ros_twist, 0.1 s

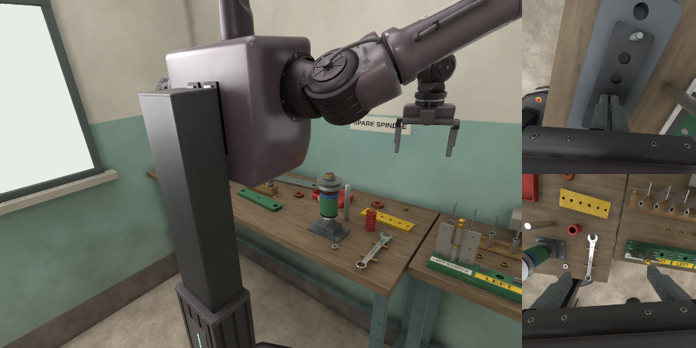R 436 -272 318, 0 0 -100, 26 -97 0, 110. L 332 690 71, 0 1 -100, 96 26 0, 3. Base. Camera -353 -460 561, 64 67 -37, 70 -71 -8

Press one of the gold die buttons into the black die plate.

right_twist: {linear: {x: 0.000, y: 0.000, z: 0.000}, angular: {x: 0.00, y: 0.00, z: 0.00}}
right_gripper: {position: 0.110}
left_twist: {linear: {x: 0.001, y: -0.004, z: -0.029}, angular: {x: 0.00, y: 0.00, z: 0.00}}
left_gripper: {position: 0.007}
cmd_vel: {linear: {x: 0.000, y: 0.000}, angular: {z: 0.00}}
